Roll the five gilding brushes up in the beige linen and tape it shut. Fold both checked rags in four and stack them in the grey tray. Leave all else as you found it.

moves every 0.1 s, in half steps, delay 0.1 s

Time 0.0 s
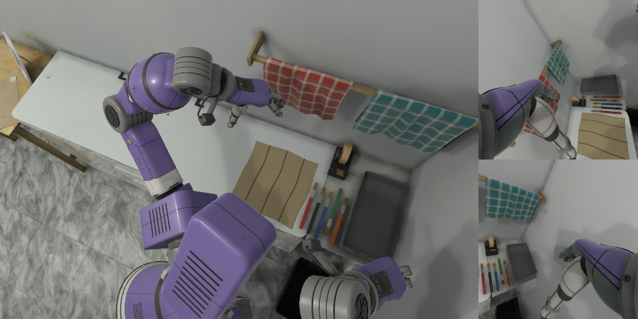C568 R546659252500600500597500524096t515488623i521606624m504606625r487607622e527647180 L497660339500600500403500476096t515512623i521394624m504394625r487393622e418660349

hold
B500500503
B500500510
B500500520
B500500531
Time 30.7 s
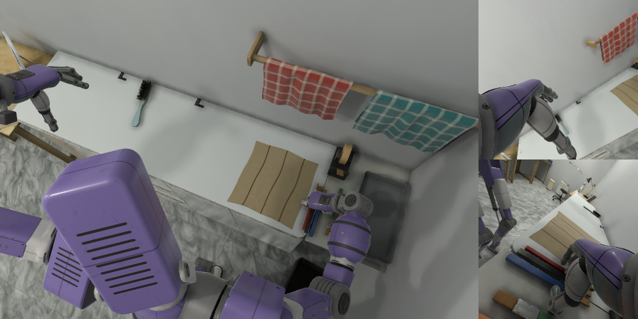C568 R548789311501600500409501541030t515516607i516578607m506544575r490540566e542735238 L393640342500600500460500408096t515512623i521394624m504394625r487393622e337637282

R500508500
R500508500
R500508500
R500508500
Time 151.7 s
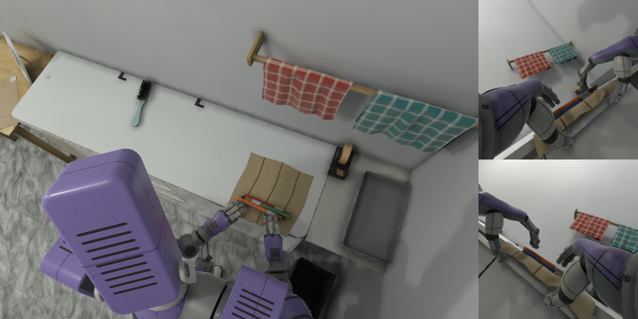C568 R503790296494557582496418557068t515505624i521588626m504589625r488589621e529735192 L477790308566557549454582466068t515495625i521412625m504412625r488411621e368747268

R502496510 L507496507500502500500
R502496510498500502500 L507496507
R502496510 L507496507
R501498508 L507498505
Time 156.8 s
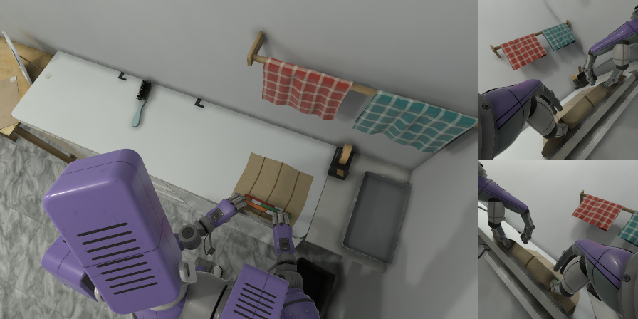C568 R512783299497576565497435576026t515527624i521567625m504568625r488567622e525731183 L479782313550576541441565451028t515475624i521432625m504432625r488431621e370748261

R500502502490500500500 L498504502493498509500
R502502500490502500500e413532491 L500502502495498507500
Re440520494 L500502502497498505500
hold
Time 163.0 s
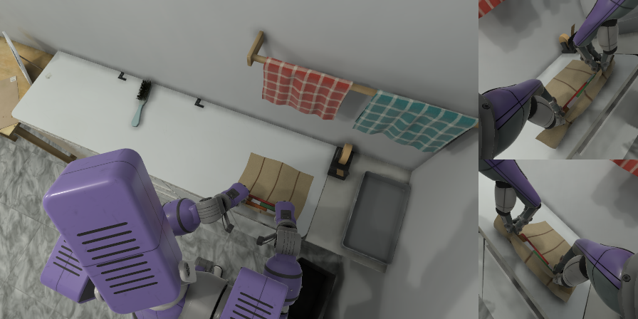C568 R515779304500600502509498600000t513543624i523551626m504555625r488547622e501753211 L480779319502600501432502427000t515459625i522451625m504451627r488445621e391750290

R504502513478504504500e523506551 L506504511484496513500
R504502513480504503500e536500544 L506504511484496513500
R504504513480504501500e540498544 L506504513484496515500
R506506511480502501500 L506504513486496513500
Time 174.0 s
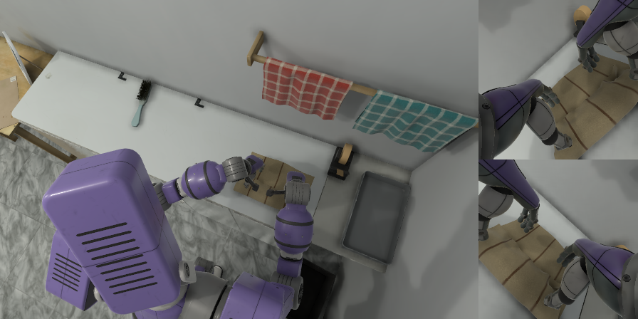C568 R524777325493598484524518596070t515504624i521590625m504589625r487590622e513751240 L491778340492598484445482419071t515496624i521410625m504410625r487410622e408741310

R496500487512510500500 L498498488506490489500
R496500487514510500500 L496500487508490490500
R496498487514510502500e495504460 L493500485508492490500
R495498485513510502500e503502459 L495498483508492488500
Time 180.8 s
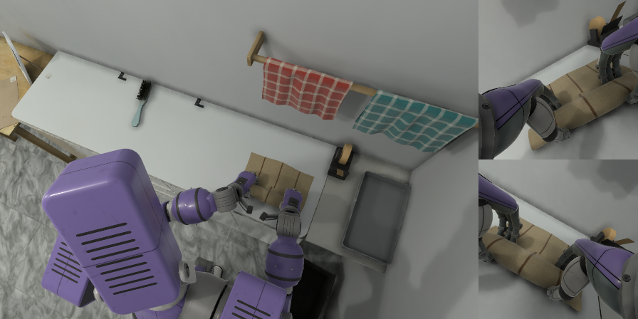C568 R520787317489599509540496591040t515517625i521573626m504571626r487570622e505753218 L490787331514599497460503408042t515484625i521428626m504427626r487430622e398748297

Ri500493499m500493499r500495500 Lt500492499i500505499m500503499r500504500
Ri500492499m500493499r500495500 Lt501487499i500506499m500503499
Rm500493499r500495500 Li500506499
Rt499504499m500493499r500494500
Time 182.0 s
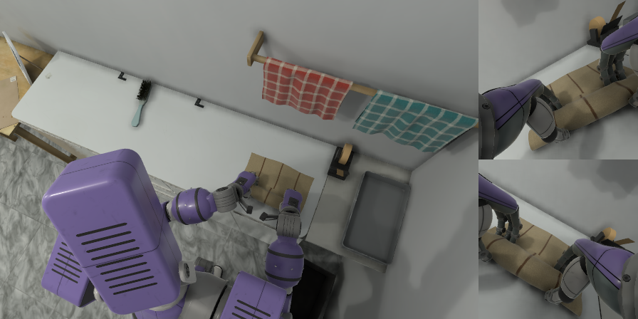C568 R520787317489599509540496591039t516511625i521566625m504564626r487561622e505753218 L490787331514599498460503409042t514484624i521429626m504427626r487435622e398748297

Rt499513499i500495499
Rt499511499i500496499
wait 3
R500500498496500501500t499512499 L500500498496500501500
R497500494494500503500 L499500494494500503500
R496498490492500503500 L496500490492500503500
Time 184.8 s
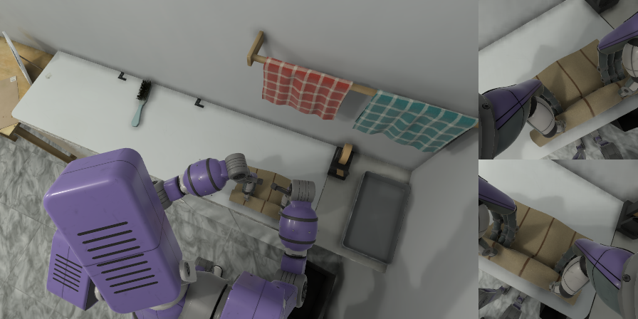C568 R517783310463580452533559574009t516530624i521555625m504551626r487554622e517749244 L486782323489580441467441427014t516467623i521440624m504437625r487440622e411739313

Rt499505500i500495500m500495499r500495500 Li500502500m500502500
Rt500506500m500496499r500495500 Lt500498500i500502500m500502500r500502500
Rt500508500i500495500m500498499r500495500 Lt500498500i500502500m500502500r500502500
Rt500503500i500495499 Lt500498500i500502500m500502500r500503500
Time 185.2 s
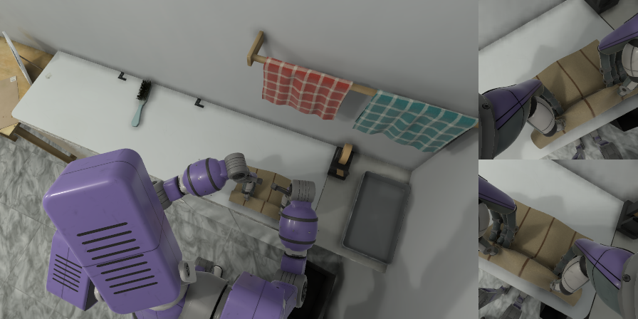C568 R517783310463580452533559574005t515531625i521552626m504550626r487549622e517749244 L486782323489580441467441427009t516465623i521443624m504439625r487442622e411739313

Rt500509498m501495499 Lt500498500i500502500m500502500
Rt501511497i500494498m501495498 Lt500498500i500502500m500502500r500502500
Lt500497500i500502500m500502500r500502500
Rt501512497i499494498 Li500502500m500502500
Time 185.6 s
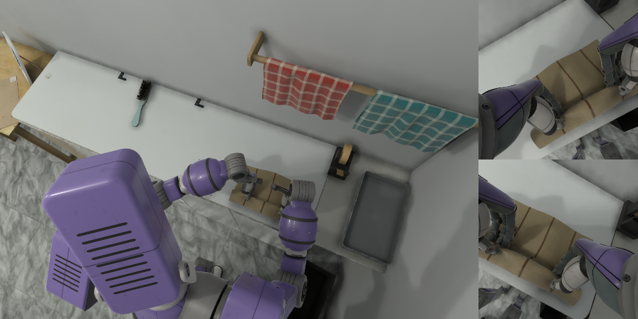C568 R517783310464580452533559574004t515531626i522551626m504549627r487547622e517749244 L486782323489580441467441427005t516463623i521445624m504441625r487445622e411739313

Rm500495498 Lt500497499i500503499m500502499r500503499
Lt500497499m500502499
Lt500497499m500502500
Li500502500
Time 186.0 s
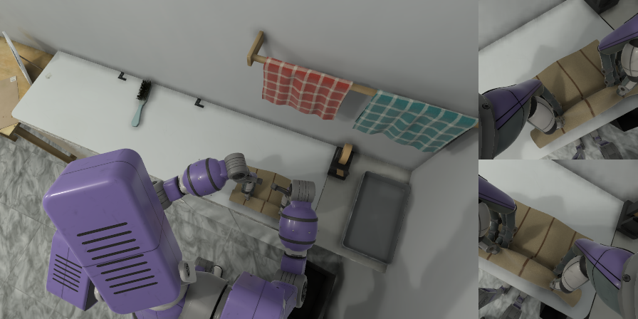C568 R517783310464580452533559574003t515532625i521551626m504549627r487547622e517749244 L486782323489580441467441427002t516462623i521446624m504443624r487447621e411739313

Rt500512497i500493498
Lr500501500
L500500500t500497499i500503499
Lm500501499r500501500
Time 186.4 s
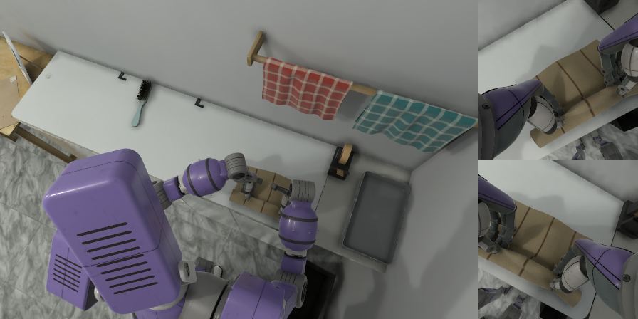C568 R517783310464580452533559574003t515532626i522551626m504549627r487547622e517749244 L486782323489580441467441427001t516461623i521447624m504444625r487448621e411739313

Rt501513496m501495497
Lm500501500
hold
hold
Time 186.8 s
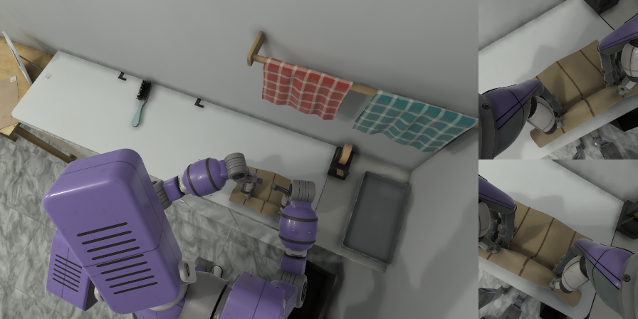C568 R517783310464580452533559574003t516533625i522552626m504549627r487547622e517749244 L486782323489580441467441427000t516461622i521447624m504444625r487448621e411739313

hold
Ri498492497 Lr500501500
Rt500513496
hold
hold
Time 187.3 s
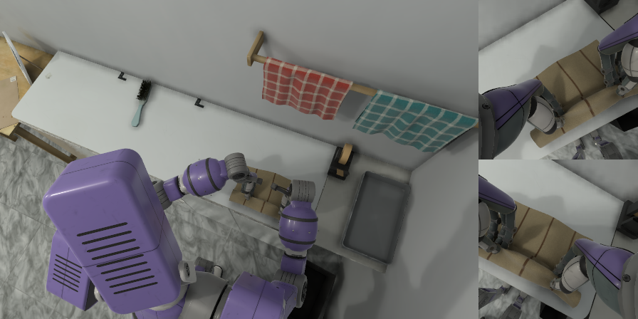C568 R517783310464580452533559574003t515533625i521552626m504549627r487547622e517749244 L486782323489580441467441427000t516461622i521447624m504445625r487449621e411739313

hold
hold
hold
hold
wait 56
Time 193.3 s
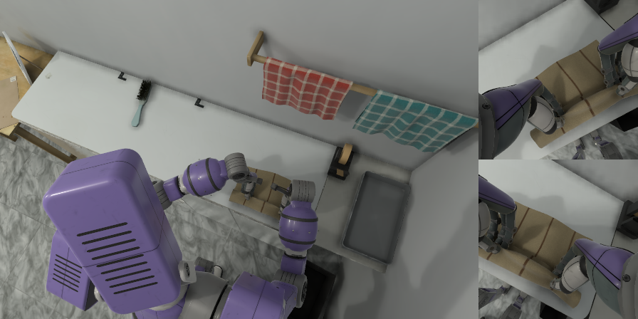C568 R517783310464580452533559574003t515533625i521552626m504549627r487547622e517749244 L486782323489580441467441427000t516461622i521447624m504445625r487449621e411739313

hold
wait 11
R500498498t500511497i500495498m500497498r500503500 L500498498t500499500i499500500m500499500r500498501
R499496496t500500499i501509502m499509501r500508500 L499496496t499508501i500491501m500491500r500490501
R497496496t500489499i500519500m500522500r498524501 L497496494t499518502i500482501m500488500r500479501
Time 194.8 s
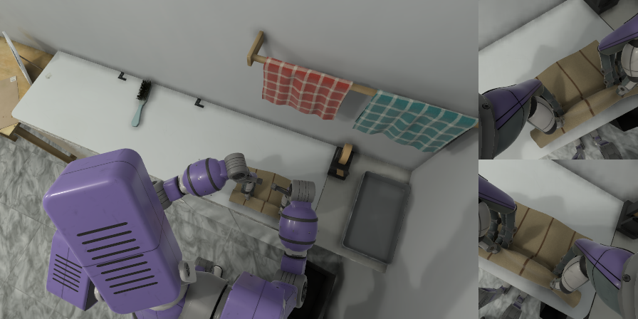C568 R517782309464580452533559574004t516534625i521554626m504552627r487550622e517749244 L486782323489580441467441427004t516462623i521445625m504442625r487446622e411739313

R497496496t499484499i501521499r499528501 L497496494t499520502i500480501m500485500r501483500
R497496496t499486500i500516498m501513498r501519500 L497496496t500514501i500486500m500487500r501490499
R499494496t500493500m500508498r502508499 L497496496r500492499
R499490496504500499500m500505499 L498490498504500499500
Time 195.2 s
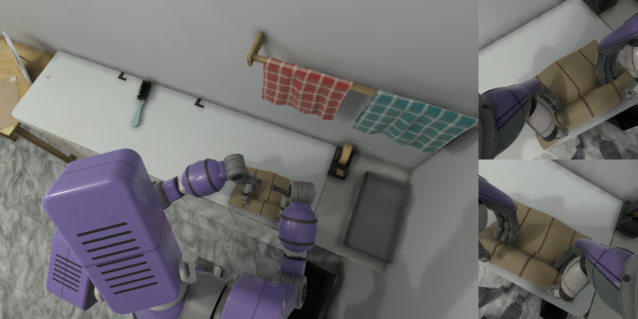C568 R516782309464580452533559574038t515519624i522574625m504571626r487575622e517749243 L485781322489580441467441426040t515481624i521425625m504426625r488429622e410739313

R498484498508500497500 L498484500508500497500
R498476500513500494500 L499480504513500494500
R499472504517500493500 L499476506517500493500
R501480508519500491500 L500482510519500493500
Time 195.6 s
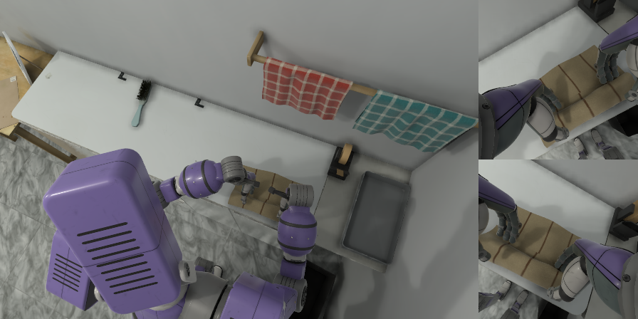C568 R516777309466584458534552578043t515518624i521575625m504575625r488576622e517750241 L485777322492584447465448422043t515482624i521424625m504424625r487424622e408739313

R504488511521500490500 L502490514521500490500
R507494519519500493500 L506496521519500491500
R511498527517500493500 L509496527517500493500
R511498531517500493500 L511498531517500493500
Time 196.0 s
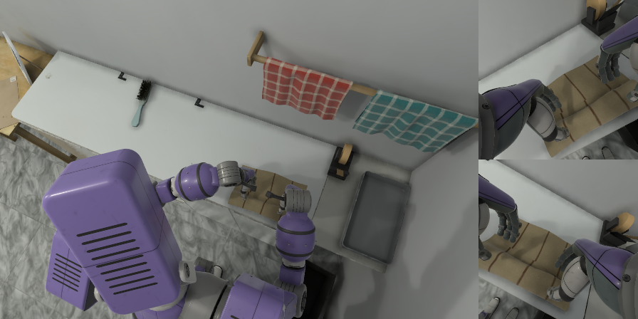C568 R518775313472592471537538585043t515518624i521575625m504575625r488576622e516751237 L486775327497592460462462416043t515482624i521424625m504424625r487424622e405739313

R511498531517500493500 L511498531517500493500
R511500531515500493500 L511498531515500493500
R513500528515500493500 L511500531515500493500
R513500528517502493500 L511502531517500491500
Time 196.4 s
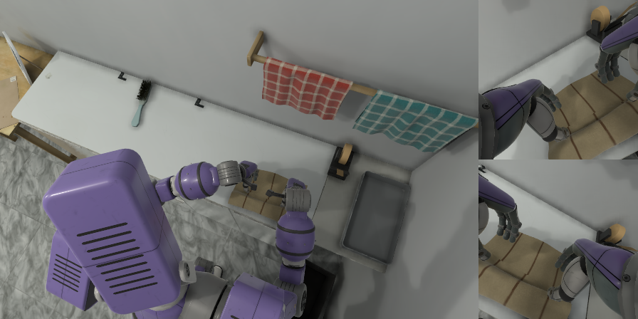C568 R521775321478596484539524589043t515518624i521575625m504575625r488576622e516751238 L489775335503596473460476411043t515482624i521424625m504424625r487424622e405738314

R513504528517502491500 L511504529517500491500
R511508529517500491500 L511508527517500493500
R511514527517500493500 L513512526515500493500
R512518524515500493500 L512518524515500493500
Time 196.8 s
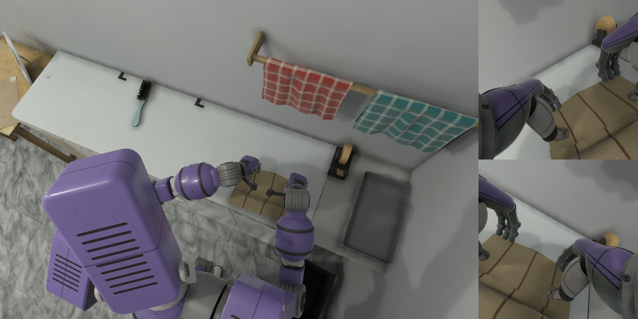C568 R523776327483598495540512591043t515518624i521575625m504575625r488576622e516751237 L492776341507598484459488409043t515482624i521424625m504424625r487424622e404739314

R512520522515500493500 L512520522515500493500
R507516519513500496500 L509516519511500494500
R504512513510500496500 L504512513509500494500
L501506506
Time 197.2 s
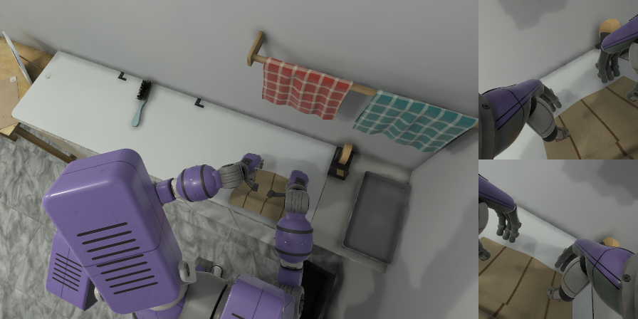C568 R526780332486599504541501591043t515518624i521575625m504575625r488576622e514751235 L494780346512599493459498409043t515482624i521424625m504424625r487424622e404740313

R500502502
L500500500
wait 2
R500502498 L500504498e499496504
R500506498 L499506496
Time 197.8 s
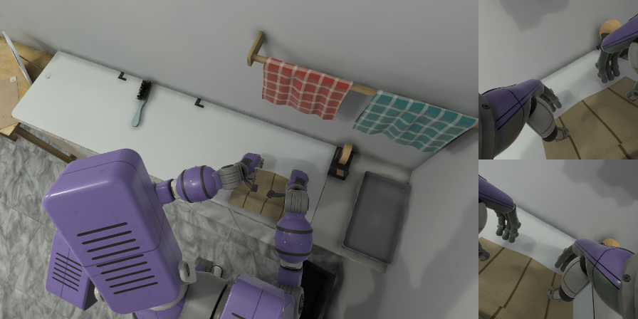C568 R526781332487599506541500591043t515518624i521575625m504575625r488576622e514752235 L494781346513599494459500409043t515482624i521424625m504424625r487424622e403740313

R500510498 L497508496
R498514498 L497512492
R498514498 L497514492
R499514496 L497514492498500500500
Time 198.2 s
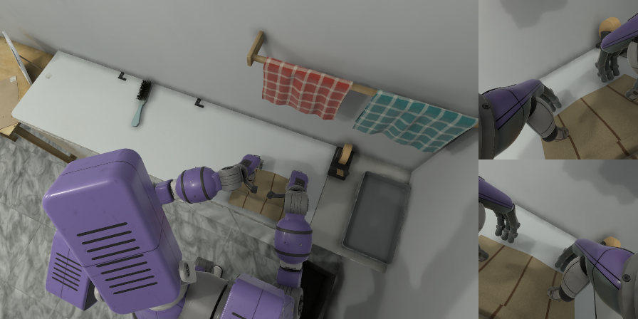C568 R526783332487599506541500591043t515518624i521575625m504575625r488576622e513752234 L494783345513599494459500409043t515482624i521424625m504424625r487424622e402740312

R500514498 L497514492
R500514498498500500500 L497514492
R498510498 L497512494
R500506498 L499508496
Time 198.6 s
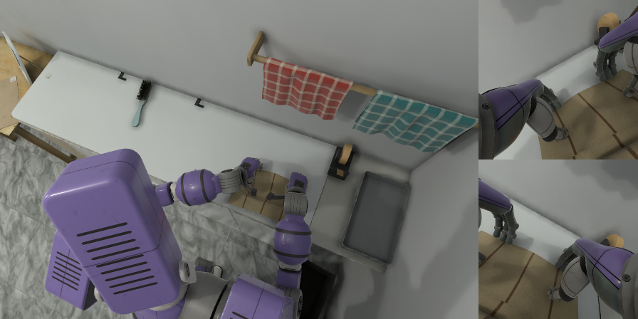C568 R525786331487599505541501591043t515518624i521575625m504575625r488576622e513752233 L493786343512599493459499409043t515482624i521424625m504424625r487424622e402741311

hold
hold
R500500500 L500500500
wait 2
R500504500 L500502500
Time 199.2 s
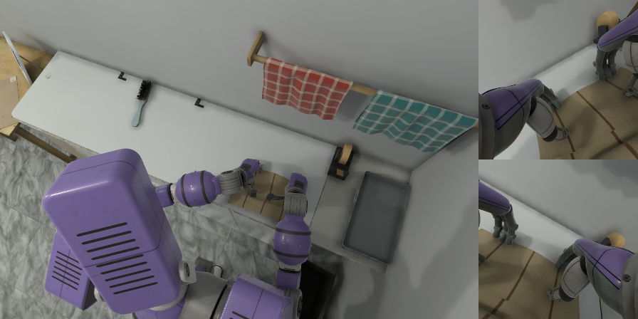C568 R525787331487599505541501591043t515518624i521575625m504575625r488576622e513752233 L493787343513599493459499409043t515482624i521424625m504424625r487424622e402741310

R498506500 L500504500
R498506500 L502506500
R498506500 L502506500
R500506500 L500506500m500500501
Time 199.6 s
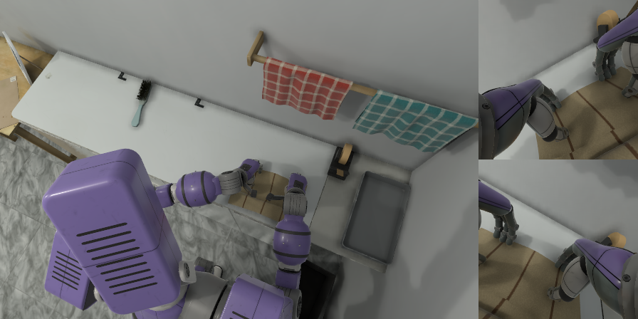C568 R525787331487599505541501591042t515518624i521575625m504575625r488576622e513752233 L493787343513599494459499409043t515482624i521424625m504425624r487424622e402742310

R500506500m500501501 L500508498
hold
R500508498m500502501
hold
Lm500499502
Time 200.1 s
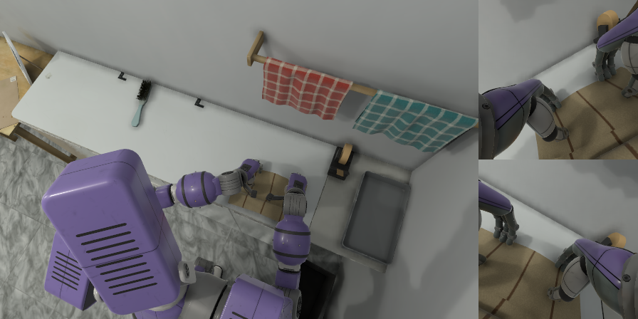C568 R525787331487599506541500591042t515518624i521575625m504574624r488576622e512752233 L493788343513599494459500409043t515482624i521424625m504425624r487424622e402742310

Rm500503502
hold
Lm501498502
Rt500502500i500497500m500500501r500497500 Lt500497500i500503500m500502501r500503500
R497506496t500505500i500495500m500496501r500495500 L497506496t500495500i500505500m500505500r500505500
R497506494r500495500 L497506492t500495500r500505500
R497506492t500504500i500495500m500496500r500495500 L496506490t500495500i500505500m500505500r500505500
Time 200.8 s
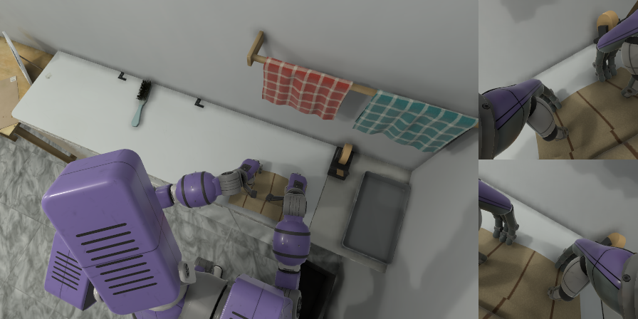C568 R525787331487599506541500591037t515521624i521572625m504573625r488572622e512752233 L493787343513599495459500409037t515479624i521428625m504427625r487427622e401742310

R496506490t500503500i500495500m500496500r500495500 L497504492t500496500i500505500m500504500r500505500
R496504490t500503500m500496501 L495504493t500496500m500504501
R499504492t500504500 L495504493i500501500m500500501r500505500
Rt500501500m500502501r500497500 L497504494t500492498i500504499m500501500r500505500
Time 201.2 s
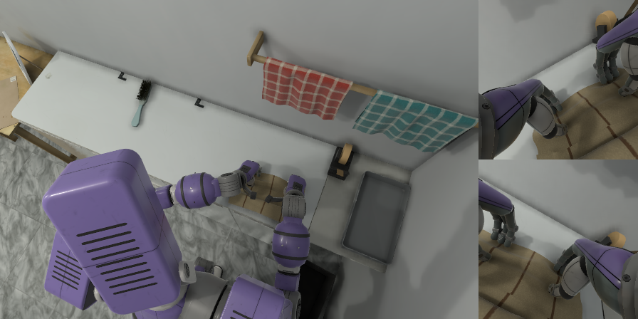C568 R524787329487599505540500591027t515524624i521567625m504567625r488567622e512752231 L492787341513599494459500409027t515474625i521433625m504432625r487433622e401742309

R500506498t500507499i499495499m499500500r500495500 Lt501487497i500507498m500504499
Rt501512497i499492498m500498499 L500506498t501487497i500508499
Rt501513497i499492498m500497500 Lt501492498i500505499r500502500
Rt499496501i500504501m500501501r499504500 Lt500499500i500502500m500502500r500502500
